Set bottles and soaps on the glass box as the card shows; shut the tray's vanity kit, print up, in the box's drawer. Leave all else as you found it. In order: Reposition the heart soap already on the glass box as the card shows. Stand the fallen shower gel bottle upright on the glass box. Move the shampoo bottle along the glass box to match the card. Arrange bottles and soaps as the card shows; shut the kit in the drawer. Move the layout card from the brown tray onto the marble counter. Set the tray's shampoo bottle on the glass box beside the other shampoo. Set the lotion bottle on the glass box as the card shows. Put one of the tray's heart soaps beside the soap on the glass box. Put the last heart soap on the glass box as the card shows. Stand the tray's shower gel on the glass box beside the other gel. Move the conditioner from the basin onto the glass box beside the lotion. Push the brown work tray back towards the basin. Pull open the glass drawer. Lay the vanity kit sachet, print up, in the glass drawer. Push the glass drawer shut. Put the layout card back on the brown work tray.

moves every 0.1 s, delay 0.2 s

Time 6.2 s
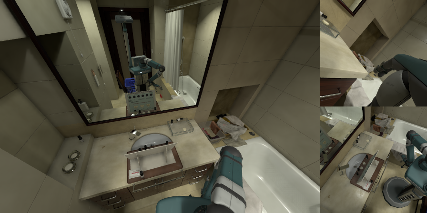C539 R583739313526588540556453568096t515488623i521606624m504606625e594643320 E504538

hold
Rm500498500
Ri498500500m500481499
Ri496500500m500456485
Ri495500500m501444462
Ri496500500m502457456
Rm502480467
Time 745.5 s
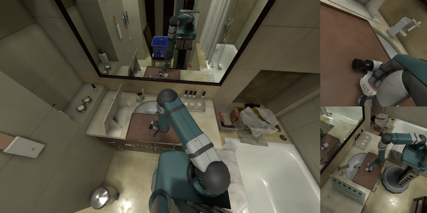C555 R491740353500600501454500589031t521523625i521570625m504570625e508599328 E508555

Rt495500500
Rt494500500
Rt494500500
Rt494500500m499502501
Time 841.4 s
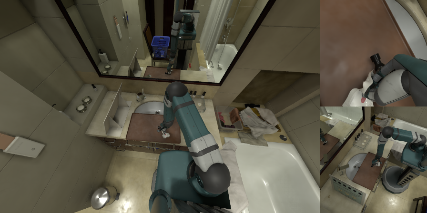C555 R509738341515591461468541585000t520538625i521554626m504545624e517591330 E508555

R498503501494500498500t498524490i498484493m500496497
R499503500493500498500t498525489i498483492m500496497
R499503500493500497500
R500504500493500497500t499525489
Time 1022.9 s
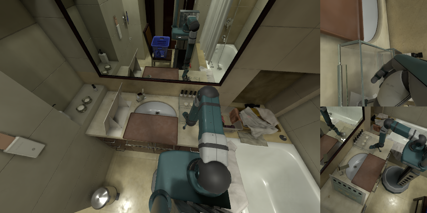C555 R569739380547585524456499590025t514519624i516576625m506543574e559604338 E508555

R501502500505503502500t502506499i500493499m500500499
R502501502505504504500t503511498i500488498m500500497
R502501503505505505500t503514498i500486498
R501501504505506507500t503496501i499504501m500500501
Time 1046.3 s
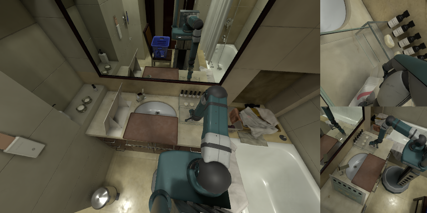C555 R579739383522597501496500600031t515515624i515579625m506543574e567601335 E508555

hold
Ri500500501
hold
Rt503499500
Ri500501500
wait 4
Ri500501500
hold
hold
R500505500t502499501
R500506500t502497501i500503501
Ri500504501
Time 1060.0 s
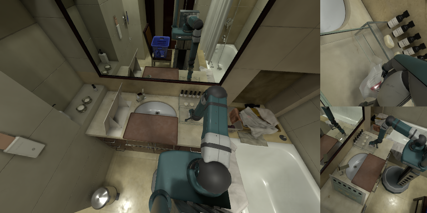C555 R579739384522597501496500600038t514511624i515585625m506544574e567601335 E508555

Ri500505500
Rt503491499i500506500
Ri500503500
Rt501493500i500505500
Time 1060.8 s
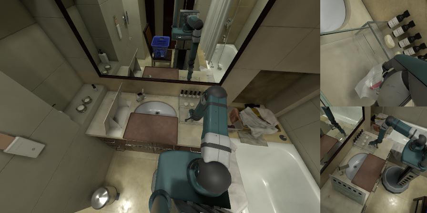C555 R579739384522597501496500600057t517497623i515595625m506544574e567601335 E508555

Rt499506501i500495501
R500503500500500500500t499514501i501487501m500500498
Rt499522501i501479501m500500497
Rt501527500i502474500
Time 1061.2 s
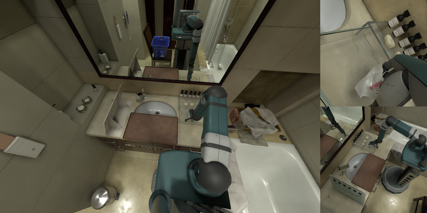C555 R579739384522597501496500600050t515502624i515591625m506544574e567601336 E508555

Rt501519499i501482499m500500497
Rt502512498i501489498m500500497
Rt501509498i500492498m500500497
Rt501504500i500496500m500500497
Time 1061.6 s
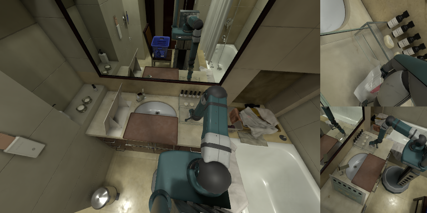C555 R579739384522597501496500600021t514522624i515572625m506544570e567601336 E508555

Rt501501501i500499501m500500497
Rt501501501i500499501m500500497
R500504499
Rt501501500i500499500m500500501
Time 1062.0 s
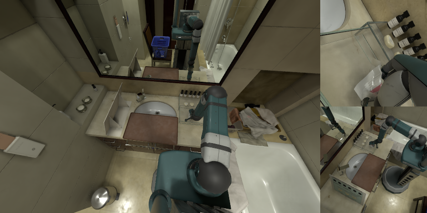C555 R579739384522597501496500600016t514525624i515569625m506544566e567601336 E508555

Rm500500502
Rm500500503
Rt501500500m500500503
Rm500500503
Ri500500501m500500503
hold
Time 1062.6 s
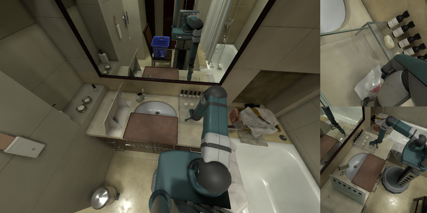C555 R579739384522597501496499600016t514525624i515569625m506543571e567601336 E508555

Rm500500502
hold
hold
Rm500500501
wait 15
R500500500500500500500
hold
R501499499499500500500i500499500
Rt500501500
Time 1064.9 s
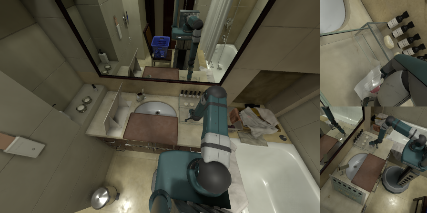C555 R579739384523597502496499600016t515525624i515569626m506543572e567601335 E508555

hold
hold
hold
hold
hold
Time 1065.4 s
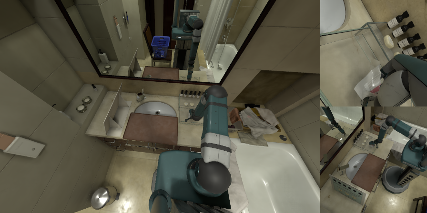C555 R579738384523597501496500600015t515525624i515569626m506543572e567600335 E508555

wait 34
Rt500500501
Rt500492502i500508501m500500501
Rt500478502i500522501m500500502
Rt500471500i500529500
Rt500476498i500524498
Ri501514497
Rt500495499i500503499
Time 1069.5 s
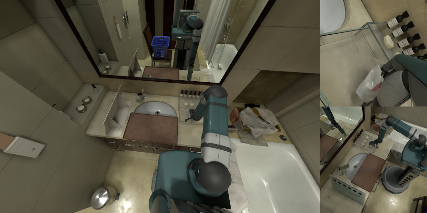C555 R579738384523597501496500600055t515500625i515597626m506543574e567600335 E508555

hold
Ri500502499
hold
hold
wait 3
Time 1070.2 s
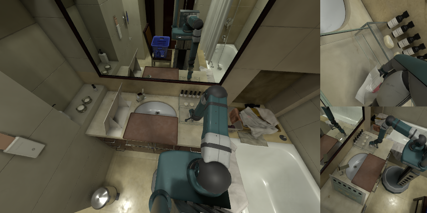C555 R579738384523597501496500600059t515495624i515595627m506543574e567600335 E508555

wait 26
R501493500
R503485500500501500500
R504480499
R505479499500502501500t501506500i500501499
R507480498500506503500t501512500i500495499
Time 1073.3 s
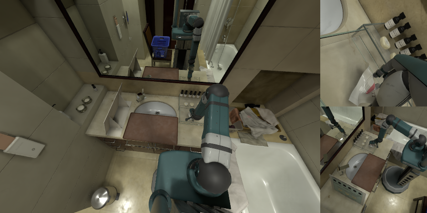C555 R580733383522597501497500600059t515495624i515595627m506543574e567596334 E508555

R510482496500510506500
R513485494500514508500t500509500i500497498
R514487492501516510500i500495499
R512490493501514508500i500501500
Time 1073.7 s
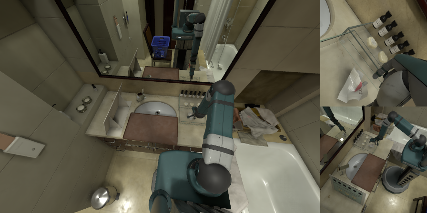C555 R583726382515599499510500599045t516506624i515590626m506543574e570588331 E508555

R509493495501510506500t500508500i500495501m500500498
R505497498500506503500t499500500i500499500m500501500
R502499500500502501500t500505500i500492500m500500499
Rt501509499i501488499m500500497
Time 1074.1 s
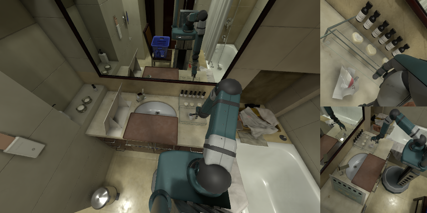C555 R587723380505600499526500597037t515512625i515586626m506543573e572585329 E508555

Rt500499500i500502500m500500501
Rt500502500i500498500
R497502502500496498500t500501500i500496499
R493505505500492496500t500508499i500487498m500500499
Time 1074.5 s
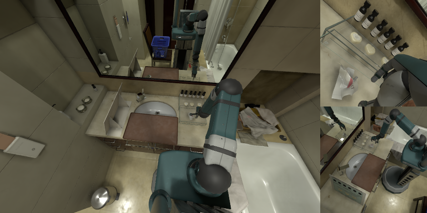C555 R587723380505600499526500597034t515514625i516582626m506543573e572585329 E508555

R488508509499487493500t500499500i500499500m499500500
R484510511499483490500t500499500i500502500
R482511512499481489500t500498500m500500501
R482511513500481489500
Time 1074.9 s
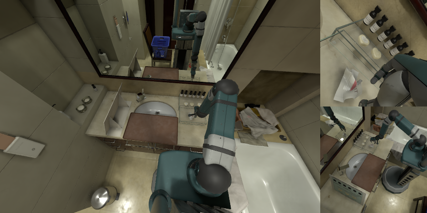C555 R583726383515599499509499600028t515517624i516576625m506543574e569588331 E508555

R485513510500485491500
R489515507500490494500
R494517504500495497500
R498518501
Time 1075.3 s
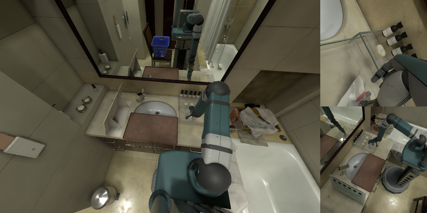C555 R577731387528596504487500599028t515517624i516577625m506543574e565594334 E508555

R499516500
R499512500
R500509500
R500507500t500498500i500501500
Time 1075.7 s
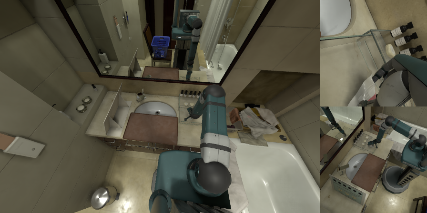C555 R577738388529596504485500599028t515517624i516577625m506543574e565601336 E508555

hold
R500503499t500497500i499504500
Rt500496501
R500503498t501494501i500507501
R501503497t501494501i500506501
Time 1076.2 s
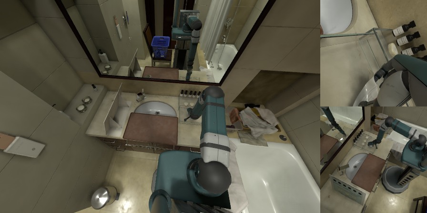C555 R577739388529596504485500599030t514515624i515578625m506543574e565602336 E508555

Rt501492500i500507500
R500503497t502493500
R500503497500500500500t502492500i501507500
hold
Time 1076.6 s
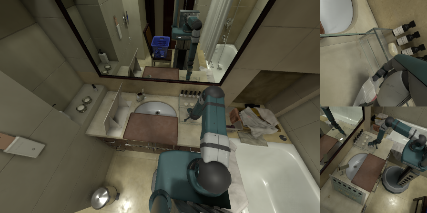C555 R577739388529596504485500599038t514510625i515584625m506543574e565602336 E508555

R500502497t503493500i501505500
R500502497
R500503497t503497500
R500503497500500500500t501499500i500499500
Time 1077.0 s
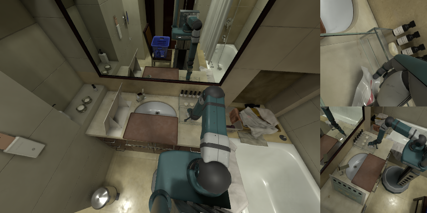C555 R577739387529596504485500599047t514504625i515590625m506543574e565602336 E508555

R500502496t501502500i500496500
R500502496i500497500
R500503497t501498500i500501500
R500503497500500500500t501496500i500504500
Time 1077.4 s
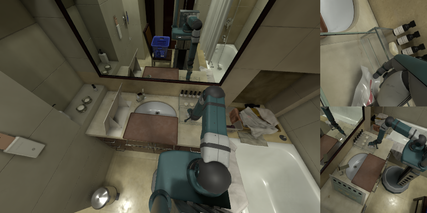C555 R577739386529595504485500599045t515505625i515589625m506543574e565602336 E508555

R500502497t501495500
R500502497t501495500i500504500
Rt501495500
hold
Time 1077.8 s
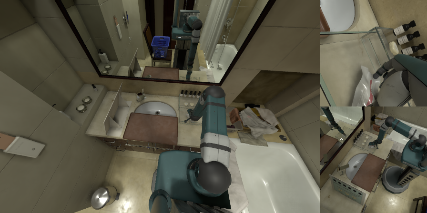C555 R577739385530595504485500599048t514504625i515591625m506543574e565601336 E508555

Rt502493499i501505500
R500499499500500500500t502493499
R500494499t502493499i500506500
R500488500t501498500i500502500
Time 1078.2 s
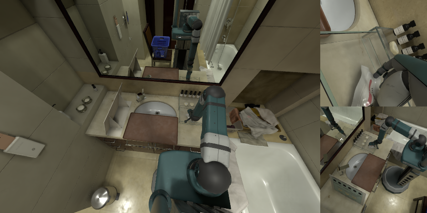C555 R577739384530595504485500599057t515497624i516596625m506543574e565601336 E508555

R500483500t500502501i500499500
R500483500i500497500
R500486500t499503500
R500492500
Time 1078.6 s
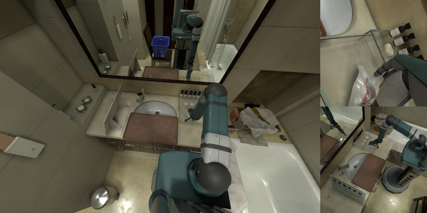C555 R577733384530595504485500599057t516497625i515596626m506543574e565595335 E508555

hold
hold
hold
R501493500
R503486499501501500500t500507500i500494500
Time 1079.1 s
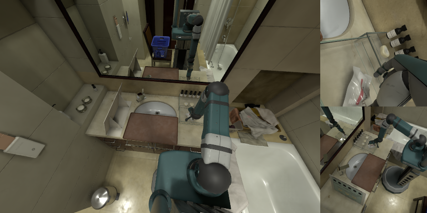C555 R577731384530595504485500599055t515499624i515595625m506543574e565594334 E508555

R505480495502504502500t500513500i500488500
R506479489503507504500t500513500
R508483482505512507500t500512500i500489500
R510489476506516509500t500511500i500488500
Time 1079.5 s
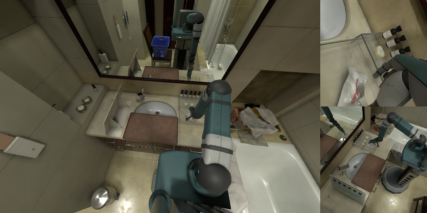C555 R579724383528596505489498599042t515507624i515587626m506543574e566587332 E508555

R511492473508518510500t500510500i500488500
R510493472509518511500t500509500i500488500
R509494474508517510500t500508500i500488500
R508495477507514508500t500509500i500494500
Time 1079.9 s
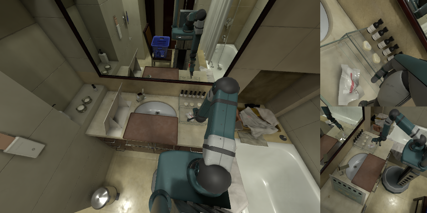C555 R582720373517598510513488598023t515520624i515573626m506543574e570583329 E508555

R507496483505511506500t500508500i500494500
R505498488504508504500t500503499i500494498
R503499494502504502500t500503500i500497500
Rt500503499i500495499
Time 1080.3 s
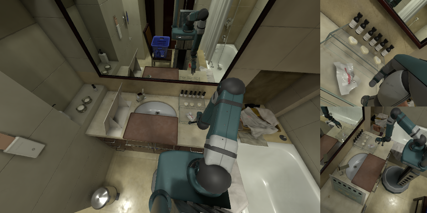C555 R584717365508598517533481592009t515529624i515564626m506543574e574583327 E508555

Rt501509498i501492498m500500497
Rt500501500i500498500m499500500
R500500501t500498501i500503501m500500501
R500501502501502502500t500499500i500501500m500500501
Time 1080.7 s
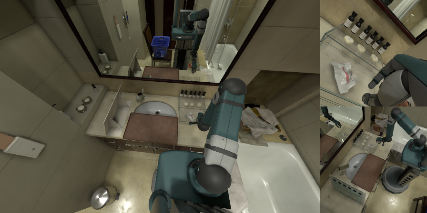C555 R585717364507598518535481592000t516535623i516556624m506543573e575583327 E508555

R500504504503505505500t500499501i500503501m500500501
R499507506505509509500
R499509508506512512500
R499510510508514515500
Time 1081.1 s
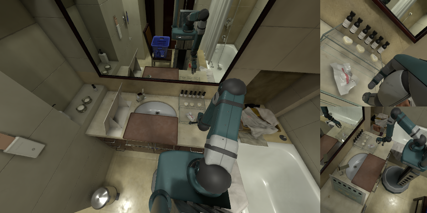C555 R584719365501598521543480588004t515533624i516560625m506543574e575585328 E508555

R499511511509515516500
R499511512509516517500
R498512511509515517500
R498512511509515517500
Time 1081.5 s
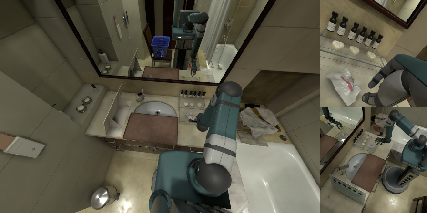C555 R583723370487594533563482576004t515532625i516561626m506543574e575592330 E508555

R498512511509515517500
R499512511508514516500
R499511509508512514500
R499513506506508510500
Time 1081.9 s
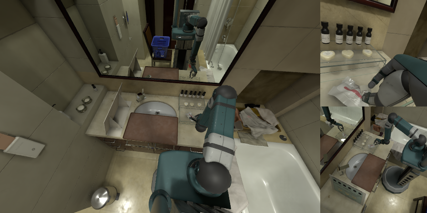C555 R582727375473583548581492558004t515532625i516561626m506543574e575600333 E508555

R500515503503505506500
R500517502501503503500
R500517500
R500515500500500500500
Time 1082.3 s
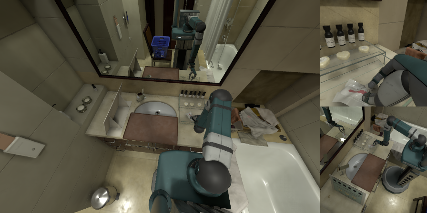C555 R581733378468576557587500549004t515532625i516561626m506543574e575608334 E508555

R501511500
R501507500
R501506499t500499500i499502500
R500504499
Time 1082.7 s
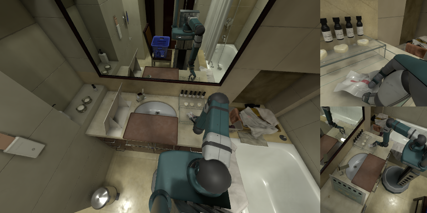C555 R581739378468575558587500549004t516532625i516561626m506543574e575613334 E508555

Rt498498500
Ri499503500
Rt497496500i498505500
R501503500t497496500i498506500
Rt496493500i498508500
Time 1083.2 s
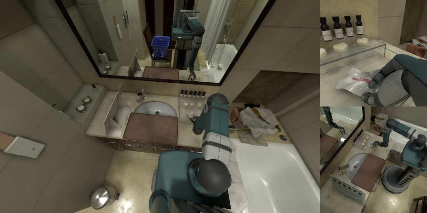C555 R581739379468575558587499549005t517532624i516561625m506543575e575614334 E508555

R501503500499500500500
R501503500t496491500i499510500
R502503500i499509501
Rt496490501i499510501
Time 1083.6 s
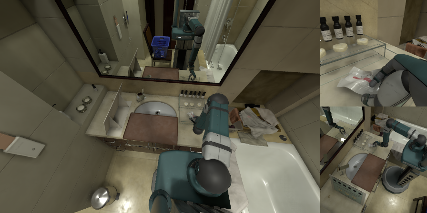C555 R582739379468575558587500549010t516529624i515565624m506543575e575614334 E508555

R501503500
R501503500t496495501i499507501
R501503500498500500500t498498500i500502500
R501504500t499498500
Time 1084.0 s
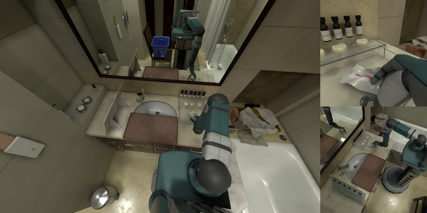C555 R582739379469575558588500548019t516524624i515573625m506543575e575614334 E508555

R502504500t499498500i500499500
hold
R501503501t498500500i499501500
R501503501499499499500t499505500i500497500m500500499
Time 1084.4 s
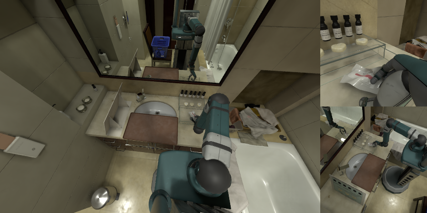C555 R583739379469576557588500548020t517522624i516572625m506543574e576613334 E508555

Rt499509499i500493499m500500497
R501502500m500500498
R501499500t498504499i500497499
R500494500t498495501i499504501m500500501
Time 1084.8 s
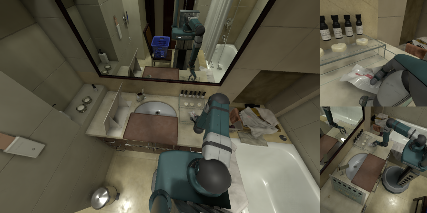C555 R583739379469577556587500549012t517528624i516567624m506543572e576613334 E508555

R500487500t498490501i499509501m500500502
R500482499t499490501
R500480500
R500479500
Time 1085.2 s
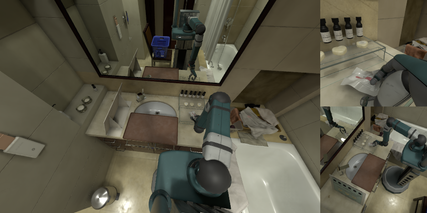C555 R583735379469577556587500549021t515522624i515573625m506543574e576608333 E508555

R500481500
R500486500
R499492500
hold
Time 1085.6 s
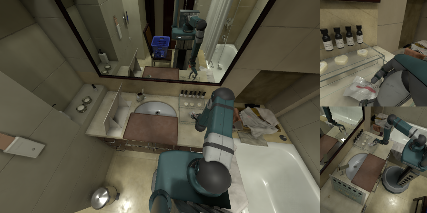C555 R583727379469577556587500549025t515519624i515575625m506543574e576601333 E508555

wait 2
Rt500502500
R501501500501499498500t500513500i500489500
R503502500502498495500
R504503500504496492500t500512500i500488500
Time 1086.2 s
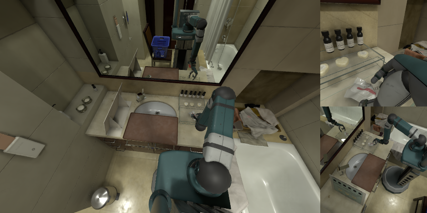C555 R583726379469577556587499549024t515520624i515575625m506543574e575600332 E508555

R505503500505495489500t501507500i501491500
R505503500505494487500t501503499i501496499
R505504500505495487500t500503500i500496500
R505508500504496489500t500503499i500497499
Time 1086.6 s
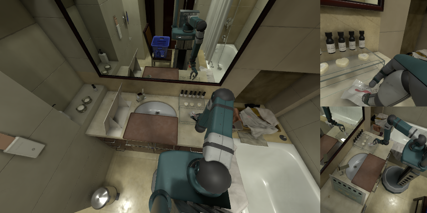C555 R585727379476577559583485554004t515533625i516561625m506543574e577606333 E508555

R505512501503498492500t500508498i501492498m500500498
R505516503t500501500i500499500m500501500
R505518503t500505499i500496499m500500499
R504516502t500498501i500502501m500500501
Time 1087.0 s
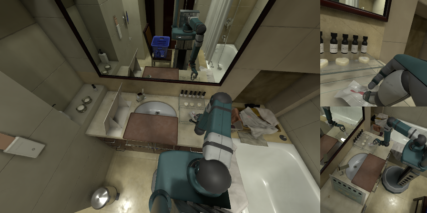C555 R588732380484577562577471557000t515539623i516555624m506543573e578614333 E508555

R503512501t500503499i500498499
R502509501t500498501i500502501m500500501
R501507500t500503499i500498499m500500499
R500504499t501508498i501493498m500500497
